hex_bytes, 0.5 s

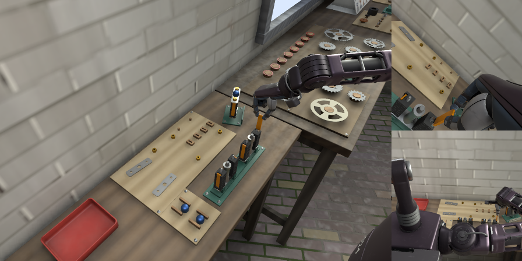R 192 517 592, 0 100 1, -79 -1 61, 4, tips 13 27 105, 14 49 106, 5 38 54, -9 35 48, -18 35 43. Base. Camera 1536, 0 70 71, 100 -1 0

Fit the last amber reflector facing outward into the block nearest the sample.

7FC7FD8837C17FD82BFFF800800800800800800800800800800800800800800800800800800
